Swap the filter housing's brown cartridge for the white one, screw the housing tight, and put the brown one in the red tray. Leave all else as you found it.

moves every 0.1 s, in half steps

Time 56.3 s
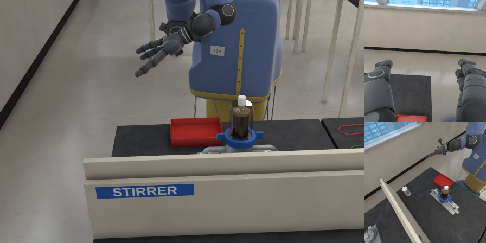C531 R456664629413550497497502600152t500408677i515590678m485590678e495539695

R502498502
B495499506
B482496520
B467492535
B458490544
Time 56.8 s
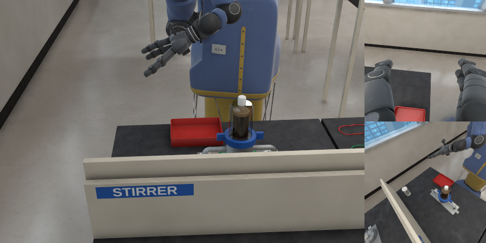C531 R465664632414550491491502600152t500408677i515590678m485590678e498539699

B459490544
B469493534
B485497516
hold
hold
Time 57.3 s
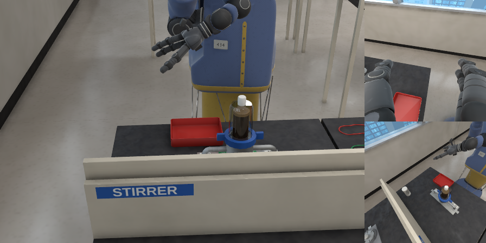C531 R474664636415550484483502598152t500408677i515590678m485590678e503539706

hold
hold
hold
hold
hold
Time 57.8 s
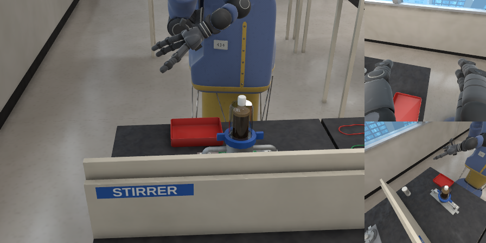C531 R474664636415550484483502598152t500408677i515590678m485590678e503539707

Rt500501500
Rt500515506i500490504m500490504
Rt500556513i500468511m500468511
Rt500593505i500440512m500440512
Rt500614478i500441507m500441507
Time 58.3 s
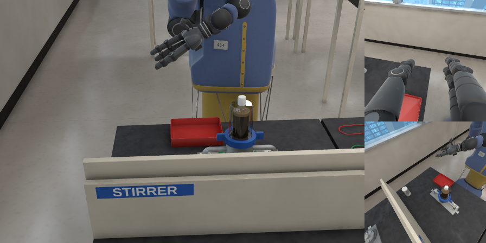C531 R474664636415550484483502598046t500481689i515549690m485549690e503539707

Rt500588468i500451500m500451500
Rt500548473
hold
Rt500522484
R504498502500498500500t500519486i500482498m500482498
R512502497505492494500t500521483
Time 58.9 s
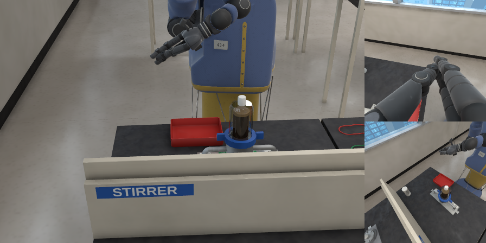C531 R474664636415550484482502598000t500525675i515530691m485530691e503539707

R525508488509482487500t500520484
R538516480514470479500t500521482i500485498
R549522475517460474500t500524480i500486499m500486499
R560524468521454470500t500523480i500487499m500487499e394498519
R566522462521450470500t500524479i500488499m500489499
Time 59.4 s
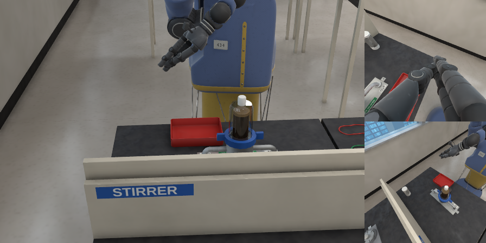C531 R485670630432567471456494589000t500523675i515531692m485531692e485537711

R572520459521446472500i500490499m500492499
R575520457521444474500m500491499
R577518456519442476500t500523480i500491499m500490499e362546454
R579518456516442478500t500526476e339578419
R577518454514444479500t500523479i500491499e341598405
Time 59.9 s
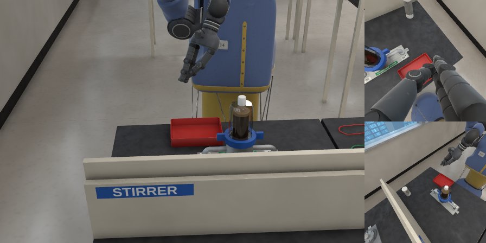C531 R505676618466585459417494556000t500522675i515529692m485529692e454546702

R575516455512444479500t500524478m500491499e375590425
R578514460510442479500t500525477m500492499e407570450
R582514464510440481500t500525477i500493499e421560462
R578516468508440479500t500523478e425566462
R573518469506442477500t500524477e421574462
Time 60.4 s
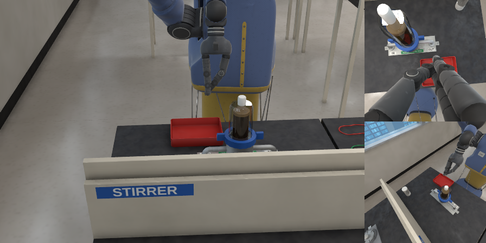C531 R524680609498592460401504513000t500520674i515528692m485528692e432564688

R563518476505446474500t500522479e423576466
R552520483502452476500t500522480
R539514490502462480500t500523479
R529510495501474486500t500523480
R518504498501486492500t500523479
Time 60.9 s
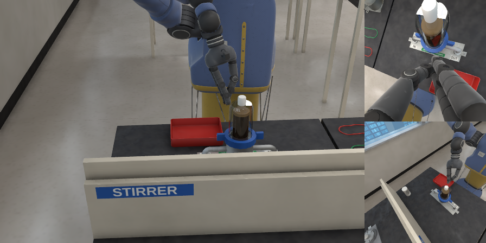C531 R538685604531590470407522471000t500518674i515526691m485526691e419579681

R508500501t500523480
Rt500524479
R502498502500500498500t500523480
R500500500t500524479
R489514493501498494500t500523480
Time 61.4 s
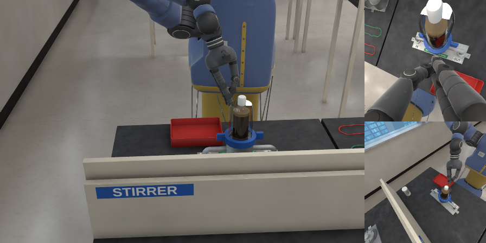C531 R539686603534590471408524469000t500517674i515525691m485525691e417580680

R476528483503498490500t500524479
R460538462510496483500t500523480e441568492
R453542445514494479500t500524479
R463544446512496481500t500523480
R480546458509496487500t500524479
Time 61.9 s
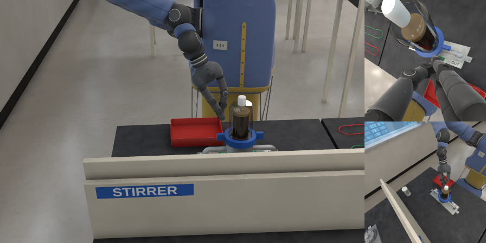C531 R530696593547586480414540469000t500517674i515525691m485525691e405596677

R498546478t500523480
R503544488502500498500t500524479
R500528482504500496500t500523480
R494510463511498493500t500524480e504522478
R495500445517494492500t500523480
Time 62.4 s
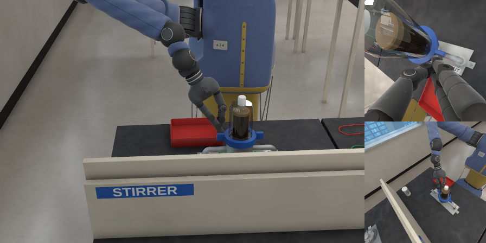C531 R529705586552585487417546470000t500517674i515525691m485525691e404604671

R501496432519494494500t500524480
R512496417522494500500i500497500
R525496410523492508500
R543496418520494516500t500523480e628494408
R556496427516496522500t500523480m500496500e636504409
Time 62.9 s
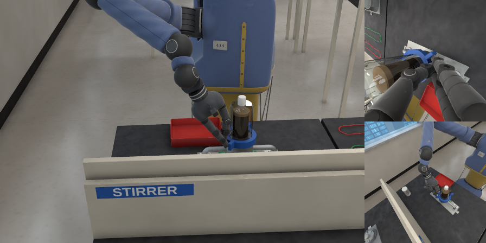C531 R531705568551586506418551474000t500518674i515526691m485525691e426605653

R564496446509496527500e641508416
R574498459505496531500t500523480e652504427
R583500476503498532500t500522481e655500439
R589502491499498534500t500522480e657490456
R590500507494498536500t500522481
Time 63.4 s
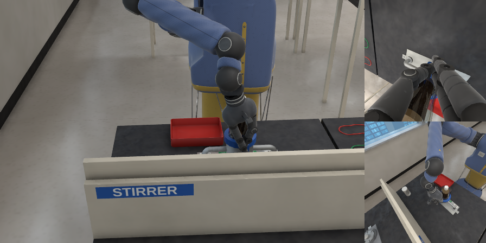C531 R550705556526595514408529475000t500519673i515526692m485526692e462605637

R588500525490498535500t500522480
R578500542485500533500t500522481
R569504557481500530500t500522480
R557504570479500528500t500522481
R544504583475500524500t500522480
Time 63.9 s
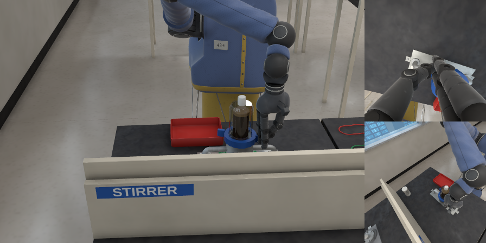C531 R569707567498600501404499473000t500519673i515526692m485526692e488594639

R525502593472500517500t500522481
R502500601471498509500
R482498601472498499500
R464496595473498487500
R453496584480498478500
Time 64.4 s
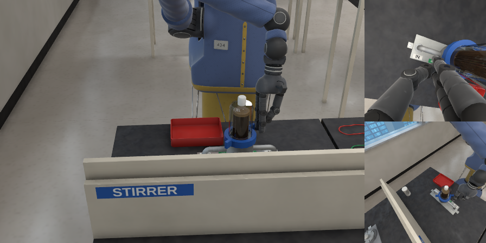C531 R568708591494596474404487474000t500519673i515526692m485526692e476585647

R443494567486496475500e352508531
R437492550493496473500e344520536
R434492532497496472500e337538538
R430492519501496472500e333554539
R427494505505496472500e337566544
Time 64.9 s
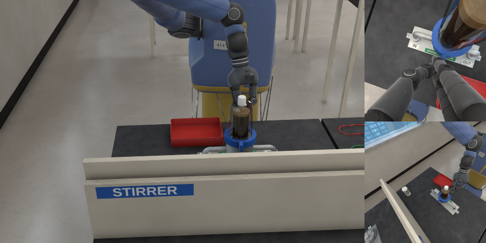C531 R552706603518593467405508471000t500519673i515526692m485526692e437590656

R429494491507494473500e346576549
R430494477509494471500e358584550
R431492463513494471500e372586549
R435494447517494472500t500523481e400584538
R445494430521492474500t500522481e432574519
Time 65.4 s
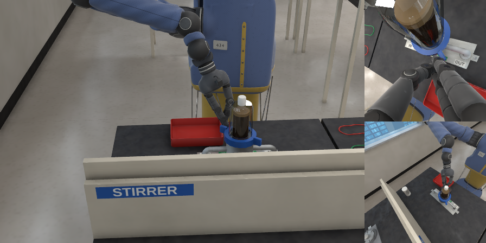C531 R534705596543587477412535469000t500519673i515526692m485526692e403610668

R462492418522492478500t500523481e475554491
R481494412526492485500t500522481e514532465
R496496419523492490500
R506496436516494498500
R508496463510498501500t500522481
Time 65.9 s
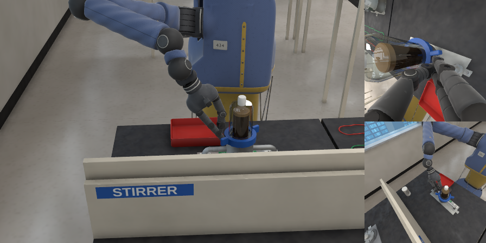C531 R529704575554584498419552472000t500520673i515527692m485527692e407617661

R505494486
hold
hold
R504498500500500500500
hold
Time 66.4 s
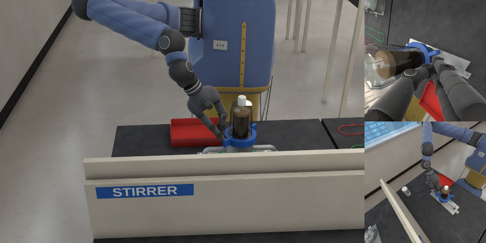C531 R529703573554584500419552473000t500520673i515527692m485527692e409617659

hold
Rt500522482
Rt500522481
R504496504t500522482
Rt500522481
Rt500522482
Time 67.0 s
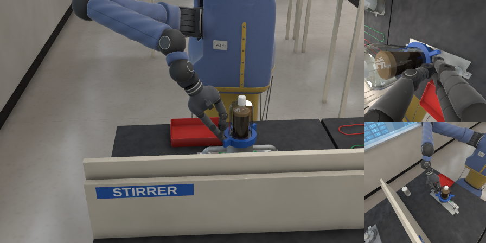C531 R530703574554584500419552473000t500520673i515527692m485527692e409617659

R502496502t500522481
Rt500522482
R502496498t500522481
R508498481506498505500t500522482
R516498461511496509500t500522481
R534498447513496515500e595490433
R546498442512496519500e614500423
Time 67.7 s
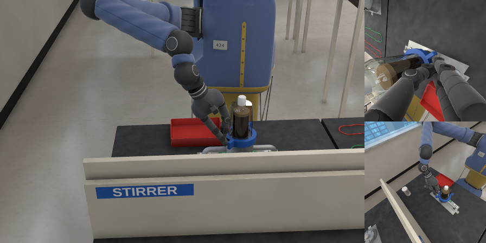C531 R532703567549587507417549474000t500520673i515527692m485527692e421614651

R556500447512496521500t500521482e634490427
R562500460508496525500t500522481e645472440
R569498469503496528500t500521482e654462451
R578500484501498532500t500522481e658458464
R585504495497500534500t500521482
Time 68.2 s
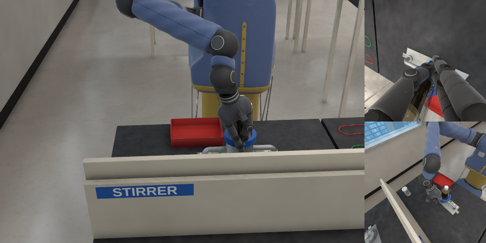C531 R548703556529595514409532475000t500520673i515527692m485527692e457607637

R587504511492498535500t500522481
R584504527489498533500t500521482
R576502546485498531500t500522481
R566504559483500530500t500521482
R553504574479500526500t500522481
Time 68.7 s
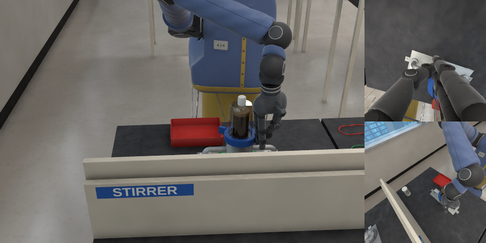C531 R567705564501600504404502472000t500520673i515527692m485527692e487596637

R540504584476500522500t500521482
R517502594470500515500t500522481
R500500600469500507500t500521482
R478498600470498495500t500522481
R464496595475498485500t500521482e383492522
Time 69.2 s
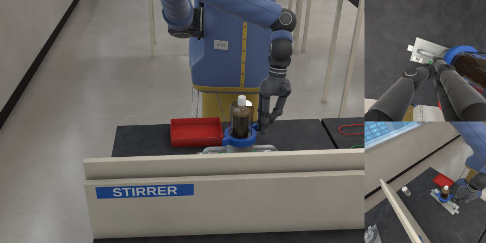C531 R570706587491597478405485474000t500520673i515527692m485527692e481586645

R450494581482496478500t500522481e355514520
R439494564488496475500t500521482e343526524
R433494543493496471500t500522481e343518540
R433494529499496472500t500521482e352510555
R434492517503496472500t500522481e354526555
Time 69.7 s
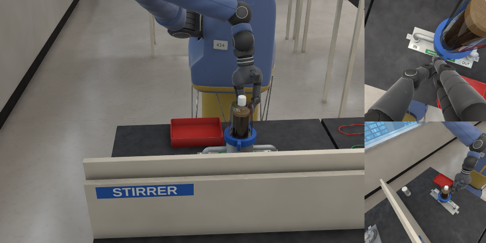C531 R554705602514593467404504472000t500520673i515527692m485527692e443588655

R429492503505496472500t500521482e344556552
R427492489507494473500t500522481e346574551
R426494472511494471500t500521482e356586550
R430492459513494471500t500522481e375588546
R440492442517492472500t500521482e408580531
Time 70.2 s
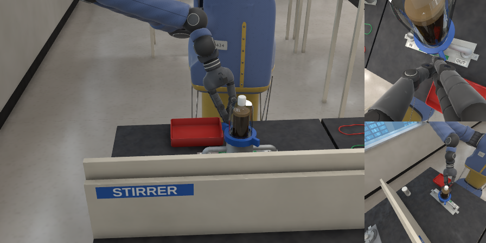C531 R536703598539589474410530469000t500520673i515527692m485527692e407605668

R449492430521492474500t500522481
R466494424522492480500t500521482
R479494426520494486500t500522481
R494488445515496493500t500521482
R499478470508498497500t500522481
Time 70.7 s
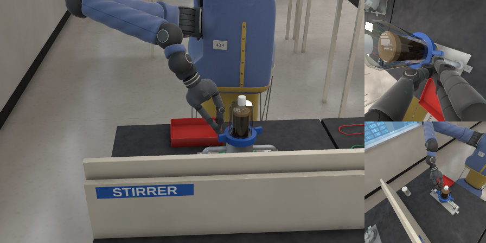C531 R528702580554584493418550471000t500520673i515527692m485527692e402616665

R499452488t500521482
R496432498500500502500t500522481
R500418502495502508500t500521482e516448518
R506414503488504515500t500522481e528430521
R514406505482506522500t500521482e542414524
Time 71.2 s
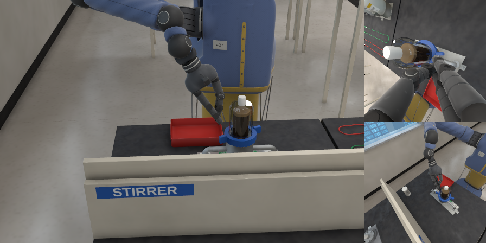C531 R527685579550586490416546470000t500520673i515527692m485527692e406605668

R518402506477508528500t500522481
R518408504477508530500t500521482
R518416504477506528500t500522481
R522438502479506524500t500521482
R530458501484506520500t500522481
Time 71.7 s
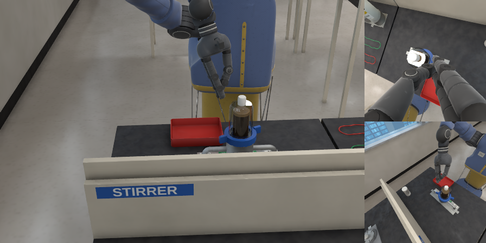C531 R531664579528591470407519469000t500520673i515527692m485527692e421583675

R550478499486506521500t500521482e575448494
R567490497484506518500t500522481e588450485
R564498499486504517500t500521482
R548502501489502513500t500522481
R524502500t500521482
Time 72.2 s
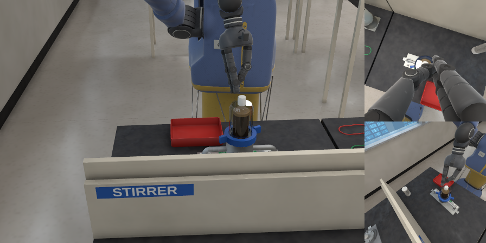C531 R544661578513590458404501472000t500520673i515527692m485527692e440571672

Rt500522481
Rt500521482
Rt500522481
Rt500521482
Rt500522481
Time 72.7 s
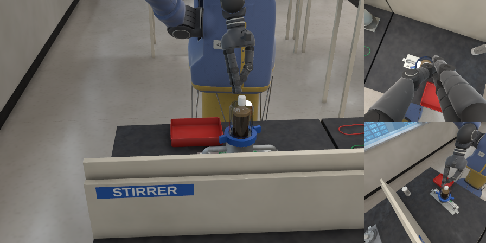C531 R545662578513590458404500472000t500520673i515527692m485527692e441571672

R504498502t500521482
R504498502t500522481
Rt500521482
R504498502t500522481
Rt500521482
Rt500522481
Rt500513488i500498500m500498500
Rt500489502i500517500m500517500
Rt500450512i500539497m500538497
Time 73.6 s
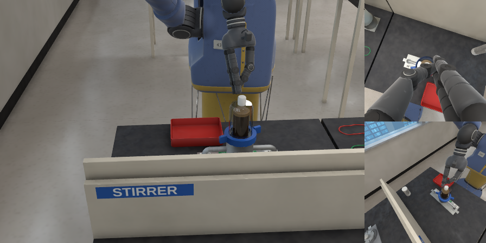C531 R545662578513590458404500472000t500515673i515534692m485534692e442571672

Rt500409509i500558489m500562488
Rt500406499i500551487
Rt500436491i500532489m500529490
Rt500467491m500513494
Rt500487495i500510495m500505497
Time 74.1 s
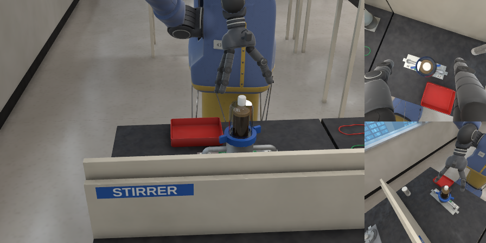C531 R545662578513590458404500472152t500408676i515585683m485591680e442571672

Rt500496498m500503499
Rt500505501i500504497m500497500
R502506502t500517501i500495497m500487500
R502516502t500515500i500494496
R502524502t500511500
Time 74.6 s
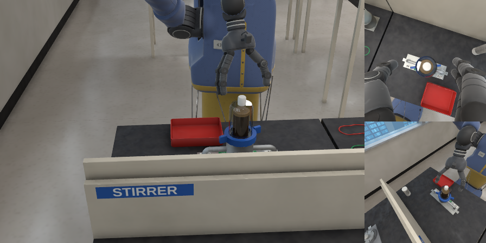C531 R545664578513590458404500472134t500422676i515577681m485579680e441572671

R502526502500502500500t500506500i500499497m500493499
R502524502t500505501i500493498m500491499
R502522502t500505500i500491499m500491499
R502522502t500506500i500490499m500491499
R502524502t500506500i500489500m500489500
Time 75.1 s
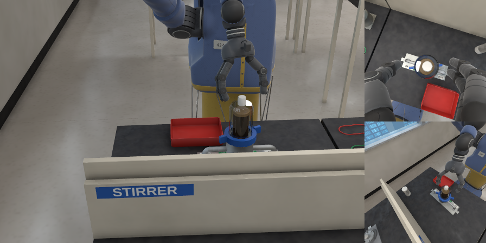C531 R545671578512590458404500473113t500431676i515567678m485566678e441575668

R502524502t500506500i500488500m500488500
R502524502t500507500i500488500m500489500
R502522502t500507500i500495500m500495500
R502524502t500508500i500496500m500496500e501510492
R502524502t500504500i500499500m500499500
